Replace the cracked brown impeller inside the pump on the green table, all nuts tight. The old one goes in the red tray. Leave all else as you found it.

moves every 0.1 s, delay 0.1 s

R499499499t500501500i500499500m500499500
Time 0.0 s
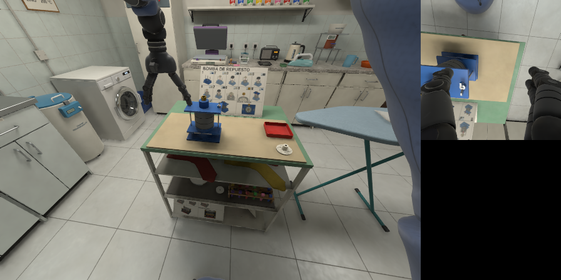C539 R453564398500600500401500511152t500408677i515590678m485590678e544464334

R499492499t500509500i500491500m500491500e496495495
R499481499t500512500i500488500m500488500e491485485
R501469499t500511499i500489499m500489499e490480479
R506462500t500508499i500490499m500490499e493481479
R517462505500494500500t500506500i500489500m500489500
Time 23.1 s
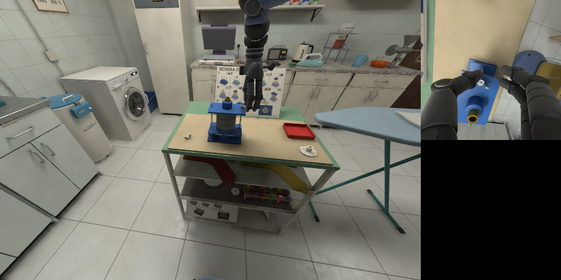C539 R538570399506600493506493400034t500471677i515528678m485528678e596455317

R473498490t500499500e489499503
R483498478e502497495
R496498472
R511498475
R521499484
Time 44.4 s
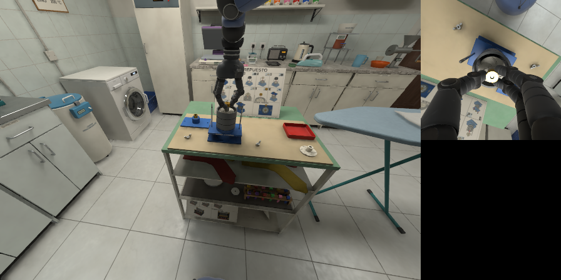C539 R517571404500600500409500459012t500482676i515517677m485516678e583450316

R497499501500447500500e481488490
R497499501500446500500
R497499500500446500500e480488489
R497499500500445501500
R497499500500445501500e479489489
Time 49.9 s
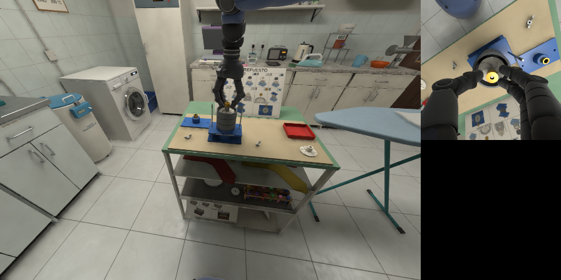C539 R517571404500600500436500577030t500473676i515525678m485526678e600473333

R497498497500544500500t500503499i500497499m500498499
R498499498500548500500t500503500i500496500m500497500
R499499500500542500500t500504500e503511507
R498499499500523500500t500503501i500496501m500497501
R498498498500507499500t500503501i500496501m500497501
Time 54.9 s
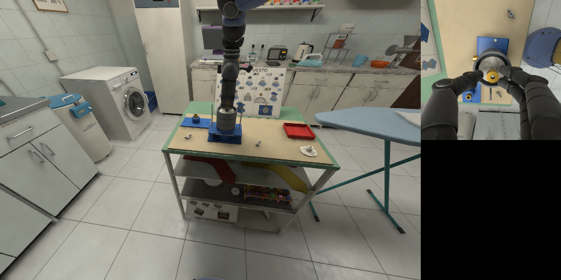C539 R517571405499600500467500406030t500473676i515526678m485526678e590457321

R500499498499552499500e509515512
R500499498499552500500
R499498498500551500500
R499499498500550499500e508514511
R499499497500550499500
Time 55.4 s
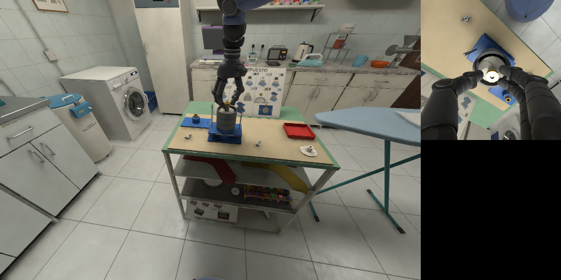C539 R517570404499600501404500472030t500473676i515526678m485526678e596464327

R499499497500550500500e507514510
R499499498500550500500
R498499498500550500500e505514510
R498499498500549500500
R498499498500550500500t500504499i500497499m500497499e504513510
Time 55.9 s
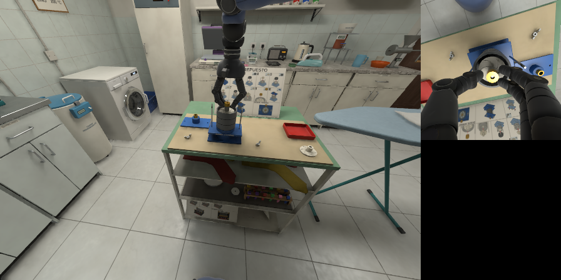C539 R517570404500600501420499560030t500473676i515526678m485526678e599471331

R498499498500551500500t500505500i500495500m500495500
R498499499500550499500e502512509
R498499499500549499500t500503501i500496501m500496501
R497499498500541500500t500504500i500496500m500495500
R498499499500522500500t500505500i500495500m500495500
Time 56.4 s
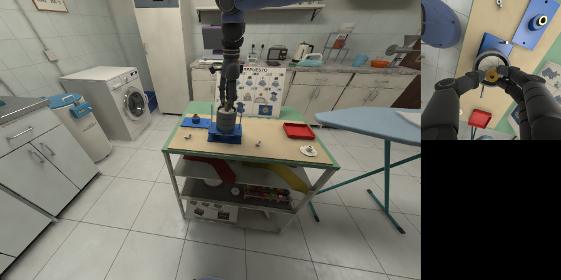C539 R517570403500600500499500600020t500478677i515521678m485521678e602477335

R499499499t500502500i500499500m500494500
Rt500503499i500498499m500498499
Rt500508497i500494498m500495498
R499499499500491500500t500509496i500493497m500494497e495488493
R499499499500473500500t500510496i500492497m500493497e491478486
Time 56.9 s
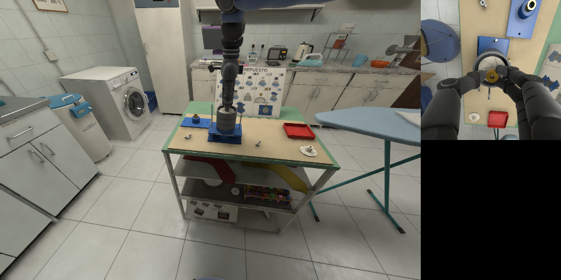C539 R517571403500600500509500600015t500480677i515519678m485518678e601475334

R500498499500459500500t500510496
R500498500500453500500t500511496i500492498m500492497e495488491
R500498500500451501500t500512496i500491498m500491497
R500498500500450500500e494488492
R500498500500450500500i500492497
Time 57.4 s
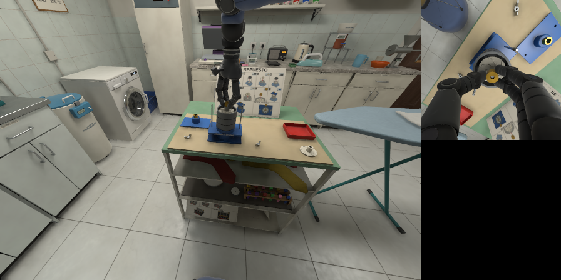C539 R517570403500600500437500577012t500482676i515517678m485517678e597467329

R499498500500450500500i500491497e491487492
R499499501500453500500
R499498500500455500500
R499498500500455500500
R498499501501453500500
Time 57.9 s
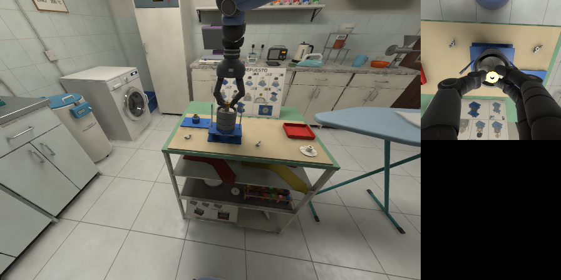C539 R517571404500600500400500501012t500482676i515517678m485517678e593461325

R498498500501451500500
R498498500500449500500
R497499501500448500500e486488492
R497499501500448500500
R497498500500448500500
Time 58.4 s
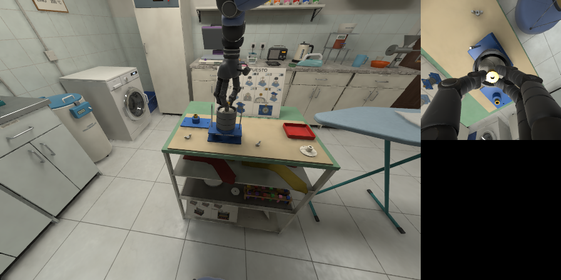C539 R517570405500600500447500415012t500482676i515517678m485516678e587455320

R497499500500447500500e484487490
R497499500500448500500
R497499499500447500500e483487489
R497499499500446501500
R497499499500446501500e482488488
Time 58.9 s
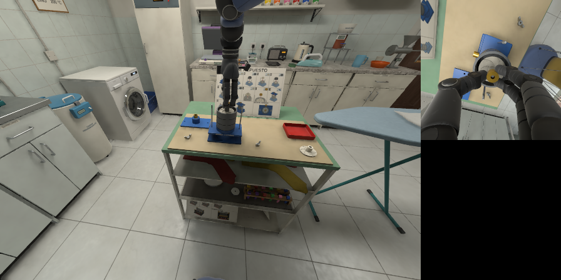C539 R516570405500600499532499405012t500482676i515517678m485517678e578447314

R498499499501446500500
R498499499501446500500
R498499499500446500500
R498499499500449501500
R499499499500453501500t500508496i500492497m500493497
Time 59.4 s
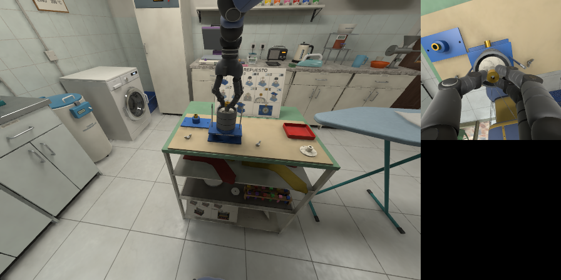C539 R516570404501600499597499475012t500483676i515518678m485517678e567441307

R499499500500461500500t500502499i500497499m500497499e498500500
R499499500500471500500t500499500i500501500m500501500
R499499501500494500500t500498500i500502500m500502500
R498499500501518500500t500497500i500504500m500503500
R499499500501538500500t500496500i500505500m500504500
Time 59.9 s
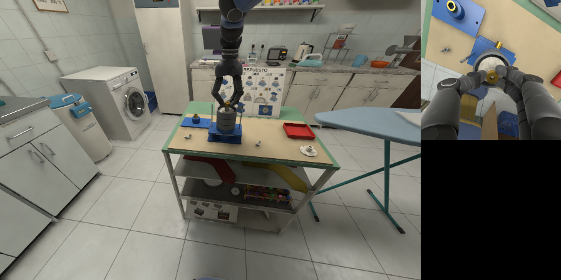C539 R516570404501600499598500518016t500480676i515519678m485520678e567440307

R500499500500550500500t500493500i500506500m500506500
R499499501500554500500e521514516
R499498500501555500500m500502500
R499498499500554500500
R500499499500555500500e518516516
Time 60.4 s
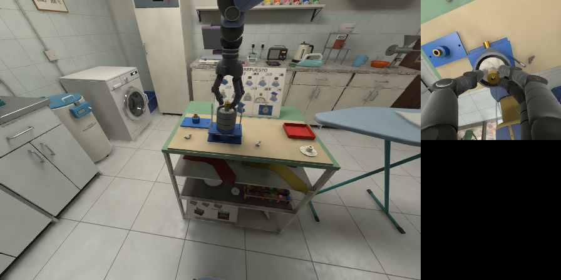C539 R516570404499600500574500433030t500473676i515525678m485526678e579447313

R500500500500554499500
R500499499500553499500
R500498499500552500500
R501499499500552500500e514515514
R501499499500553500500
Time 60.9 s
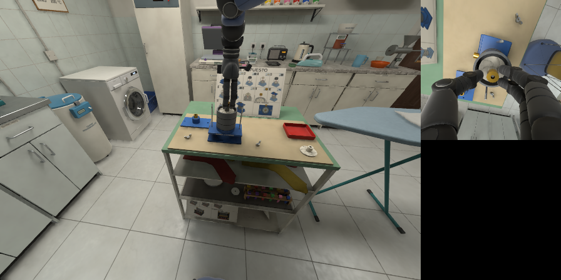C539 R517570405499600500475500403030t500473676i515525678m485526678e588455320

R499499498499553499500
R500499498499552499500e510516513
R500499498500551500500
R499499497500551500500e510514510
R499499497500551499500
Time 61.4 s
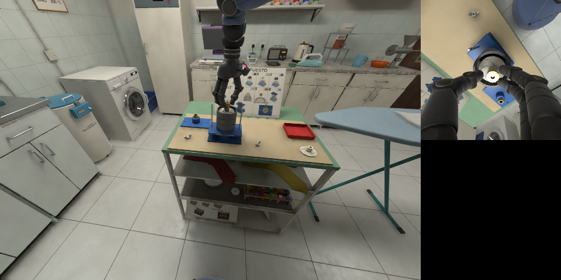C539 R517570404499600501410499457030t500473676i515525678m485526678e595463326

R498498498500550499500
R499499498500550500500e508515511
R499500498500550500500
R499499497500550500500
R498499498500550500500m500499500e504514510
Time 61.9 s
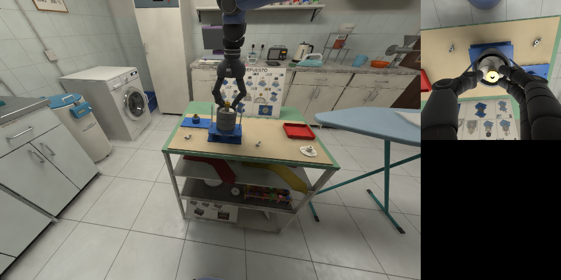C539 R517570404500600501416500555030t500473676i515525678m485526678e599470331

R498499498500550500500t500504499i500497499m500496499
R497499498500549499500t500504500i500495500m500495500e502512509
R498499499500547499500m500495500
R497499499500546500500t500503500i500496500m500496500e502511508
R498499499500539500500t500504500i500495500m500495500e500503502
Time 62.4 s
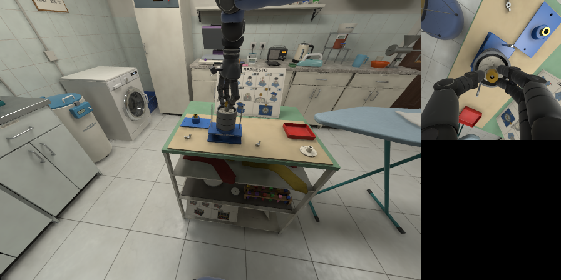C539 R517570403500600500491500600020t500477676i515521678m485520678e601476334

R499498498500522500500i500495500m500495500
R498498498500507500500t500499500i500501500m500495500
Rt500501500i500498499m500498499
Rt500506498i500494498m500494498
R499499499500494500500t500511496i500490497m500491496e496492496
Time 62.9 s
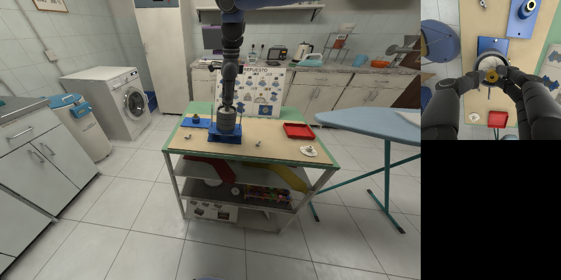C539 R517570403500600500511500599017t500478676i515519678m485518679e601475334

R499499499500477500500t500509497i500492498m500492497e490480488
R499498499500462500500t500507498i500494498m500494498
R500498499500454500500t500508497i500494498m500494498e493486490
R500499500500451500500t500509497i500493497m500492497
R500498500500450500500t500510496i500491497m500491497e494488492
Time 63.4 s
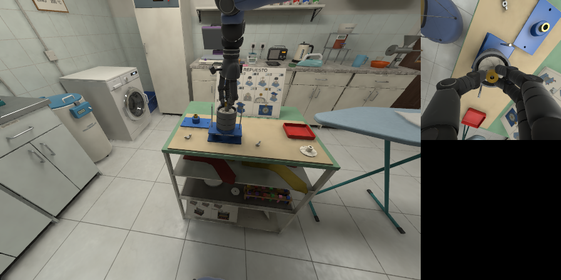C539 R517570403500600500455500590014t500480676i515518678m485517678e596466328

R499498500500450500500t500510496
R499498500500450500500m500492497e493490492
R499498500500452501500
R499498500500455501500
R499498500500457500500
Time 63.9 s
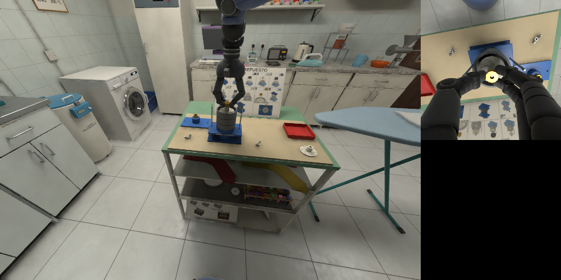C539 R517570404500600500402500520013t500481676i515517678m485516678e593460324

R499498500500454500500
R499498500500450500500
R499498500501448500500e487487491
R498498500501448500500
R498498500500448500500e484487490
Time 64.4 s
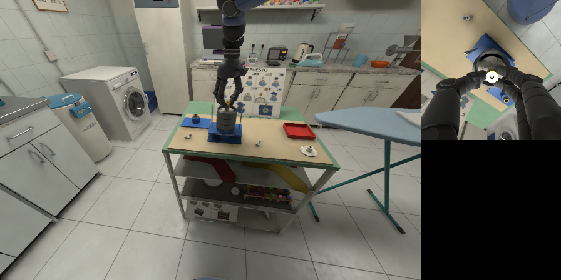C539 R517570404500600500423500436013t500481676i515517678m485516678e587454319

R498499501500448500500
R498498500500447500500e483487490
R498498500500447500500
R497499500501446500500e481487489
R498499500501445501500
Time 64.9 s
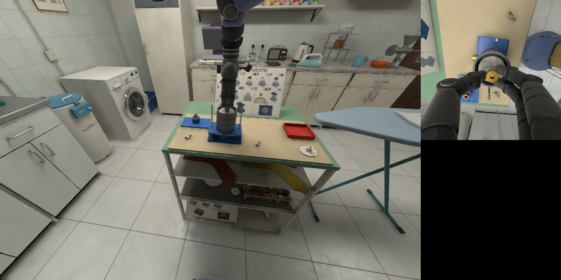C539 R517570405500600499509499400012t500481675i515518678m485516678e577447313

R498498500500445501500e479488488
R498499500500446500500
R497499500501445500500
R498499500501447500500
R499499500500450500500t500508497i500490496e490496496
